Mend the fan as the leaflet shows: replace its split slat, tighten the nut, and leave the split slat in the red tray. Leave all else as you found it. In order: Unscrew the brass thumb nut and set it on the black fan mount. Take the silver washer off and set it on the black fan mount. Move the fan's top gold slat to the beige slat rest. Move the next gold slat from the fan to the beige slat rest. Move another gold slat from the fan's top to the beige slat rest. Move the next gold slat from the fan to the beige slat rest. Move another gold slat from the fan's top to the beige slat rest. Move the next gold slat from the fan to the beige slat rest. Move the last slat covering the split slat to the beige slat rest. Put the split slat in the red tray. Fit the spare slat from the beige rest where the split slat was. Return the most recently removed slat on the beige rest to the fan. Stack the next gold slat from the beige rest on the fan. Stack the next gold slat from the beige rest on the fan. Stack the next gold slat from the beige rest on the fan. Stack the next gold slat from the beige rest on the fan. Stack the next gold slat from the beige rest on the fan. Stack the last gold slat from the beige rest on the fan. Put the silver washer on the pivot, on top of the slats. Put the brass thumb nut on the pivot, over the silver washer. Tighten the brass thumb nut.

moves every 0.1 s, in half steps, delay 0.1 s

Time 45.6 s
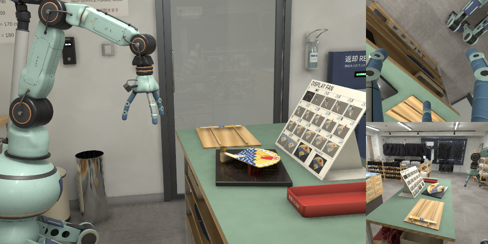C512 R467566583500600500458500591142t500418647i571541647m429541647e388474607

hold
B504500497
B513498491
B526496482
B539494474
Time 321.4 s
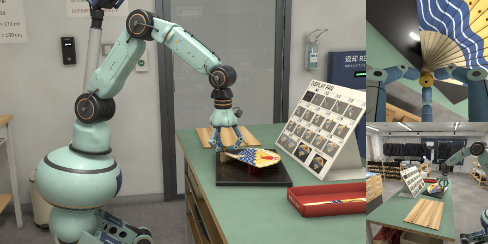C512 R533594563500600500547500412029t500477632i519511633m480511632e467486599

R501500502500390500500
R501500502500390500500
R501500502500392500500
R500500500500392500500
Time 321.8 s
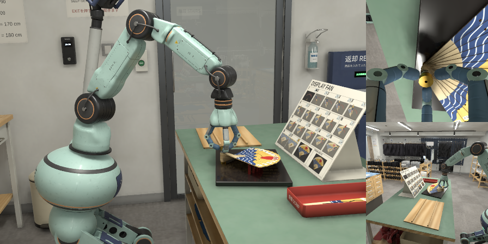C512 R533594564500600500594500465029t500477632i519511633m480511632e467486599

R500500500500390500500
R500500500499390498500
R499500503499392498500
R499500503498390501500
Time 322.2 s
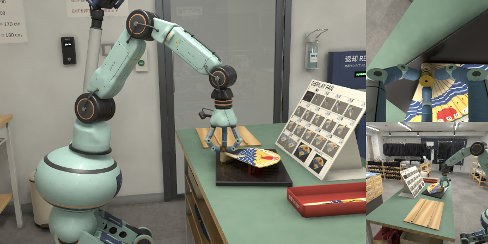C512 R533594564500600500589499546029t500477632i519511633m481511632e467486599

R500500500498390501500
R500500500500390500500
R498500501500390500500
R498500501498392501500
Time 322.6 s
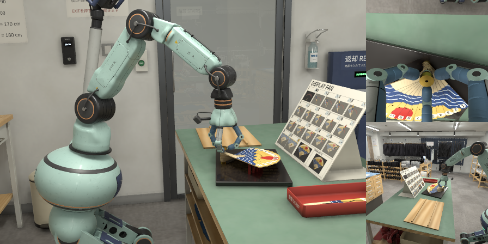C512 R533594564500600501516499599029t500477632i519511633m480511632e467486599

R498500501498390501500
R500500500500390500500
R499500498500398500500
R499500498500436500500
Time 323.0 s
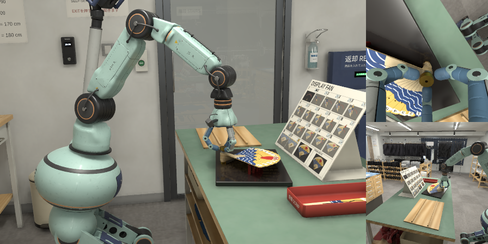C512 R533594564500600500447500585029t500477632i519511633m481511632e467486599

R500500500500478500500
hold
hold
Rt500505500i496497500m504498500
hold
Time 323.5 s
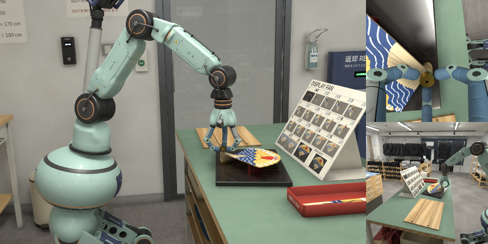C512 R533594564500600500425500566029t500477632i519511633m480511632e467486599

Ri496497500m504498500
Rt500499500i499499499m501499499
Rt500501499i496498497m503498498
Rt500504497i493496495m506497496
R500500500500508500500t500505497i493496495m506496496
